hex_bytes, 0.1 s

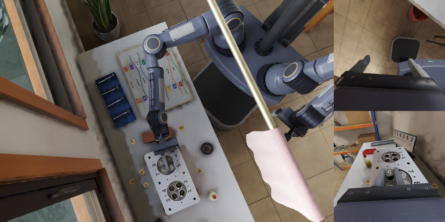R 20 1220 -13, 27 36 -89, -96 0 -29, 26. L 496 1151 159, 0 100 0, -72 0 69, 110. Base. Camera 1365, 0 98 19, 100 0 0

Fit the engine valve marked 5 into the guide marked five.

7EB800808800800800FED800800800800800800000800800800
